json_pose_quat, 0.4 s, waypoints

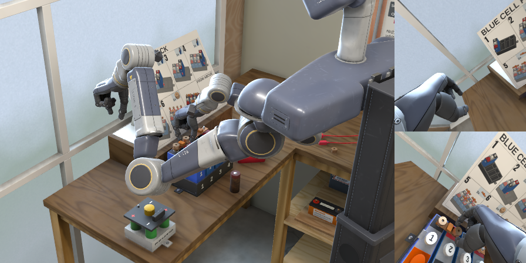R 553 84 146, 0 0 -100, 96 28 0, 11, tips 8 29 124, 24 64 126, 7 44 70, -10 42 62, -21 40 56. L 547 334 324, 0 0 -100, -97 -26 0, 14, tips 15 -26 125, 15 -67 125, 6 -44 74, -10 -40 66, -22 -39 59. Base. Camera -666 954 1085, 68 -51 -52, -60 -80 1
{"right": {"position": [0.553, 0.084, 0.146], "rotation": [0.001, -0.599, -0.801, -0.001], "gripper": 0.011, "thumb": [0.008, 0.029, 0.124], "index": [0.024, 0.064, 0.126], "middle": [0.007, 0.044, 0.070], "ring": [-0.010, 0.042, 0.062], "little": [-0.021, 0.040, 0.056]}, "left": {"position": [0.547, 0.334, 0.324], "rotation": [0.002, -0.794, 0.608, -0.001], "gripper": 0.014, "thumb": [0.015, -0.026, 0.125], "index": [0.015, -0.067, 0.125], "middle": [0.006, -0.044, 0.074], "ring": [-0.010, -0.040, 0.066], "little": [-0.022, -0.039, 0.059]}, "base": [0.000, 0.000, 0.000]}

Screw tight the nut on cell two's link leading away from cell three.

{"right": {"position": [0.552, 0.084, 0.147], "rotation": [0.001, -0.600, -0.800, -0.001], "gripper": 0.000, "thumb": [0.011, 0.045, 0.123], "index": [0.024, 0.047, 0.123], "middle": [0.007, 0.044, 0.069], "little": [-0.021, 0.041, 0.055]}, "left": {"position": [0.546, 0.333, 0.324], "thumb": [0.016, -0.026, 0.125], "little": [-0.021, -0.039, 0.059]}}
